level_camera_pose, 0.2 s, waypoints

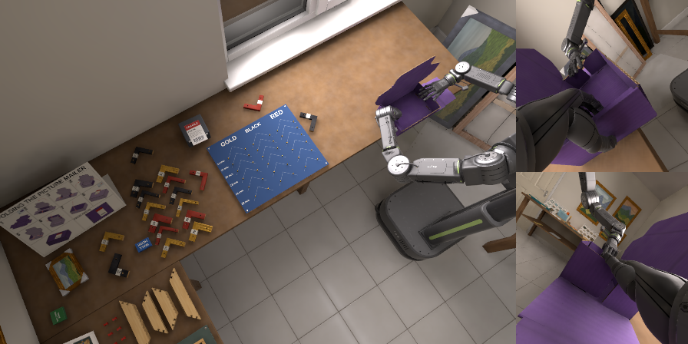R 870 1663 957, -40 86 -33, -78 -51 -37, 24, tips 47 87 63, 22 118 84, 4 129 85, -15 122 81, -34 103 72. L 657 1648 825, 3 100 3, -81 5 -59, 45, tips 13 -16 104, 18 -72 105, 3 -75 105, -11 -72 102, -23 -64 92. Base. Camera 2444, -1 95 32, 100 1 0
R717916489460586467422449463024t500500500i500500500m500500500r500500500l500500500 L664912456503600503419505441045t500500500i500500500m500500500r500500500l500500500 B500500500

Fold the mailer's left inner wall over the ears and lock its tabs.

R717916489460585467422449463023t498501500i500502498m499500501r500501499 L663914456503600501418503443023t500495499i500506500m500504500l500494500
